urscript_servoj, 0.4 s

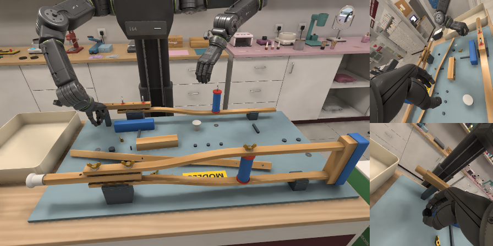R joints 83 23 -129 59 135 -81 -145, 478 -203 92, -1 -1 -100, -97 26 1, 15, tips 13 26 104, 20 53 105, 5 53 104, -8 35 48, -18 35 43. L joints 110 70 -123 117 89 -36 1, 476 233 263, 0 -1 -100, -71 70 0, 31, tips 13 -17 105, 18 -61 105, 4 -61 106, -10 -61 103, -23 -63 92. Torso joints 914. Base. Camera 1206 109 551, -83 5 -55, 7 100 -1
servoj([1.4563, 0.4100, -2.2545, 1.0248, 2.3513, -1.4083, -2.5313]) # right
rq_move(207) # right
set_thumb([0.013, 0.026, 0.104]) # right
set_index([0.020, 0.053, 0.105]) # right
set_middle([0.005, 0.053, 0.104]) # right
set_ring([-0.008, 0.035, 0.048]) # right
set_little([-0.018, 0.035, 0.043]) # right
servoj([1.9136, 1.2197, -2.1533, 2.0479, 1.5507, -0.6367, 0.0198]) # left
rq_move(156) # left
set_thumb([0.013, -0.017, 0.105]) # left
set_index([0.018, -0.061, 0.105]) # left
set_middle([0.004, -0.061, 0.106]) # left
set_ring([-0.010, -0.061, 0.103]) # left
set_little([-0.023, -0.063, 0.092]) # left
set_torso([0.914])
set_base([0.000, 0.000, 0.0000])

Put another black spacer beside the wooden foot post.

servoj([1.5962, 0.2984, -2.2420, 1.2528, 2.4331, -1.3239, -2.2766]) # right
rq_move(255) # right
set_thumb([0.014, 0.036, 0.101]) # right
set_index([0.019, 0.046, 0.103]) # right
set_middle([0.005, 0.050, 0.104]) # right
set_ring([-0.009, 0.036, 0.047]) # right
servoj([1.9164, 1.2217, -2.1522, 2.0498, 1.5530, -0.6392, 0.0191]) # left
set_torso([0.913])
set_base([0.000, 0.000, -0.0003])
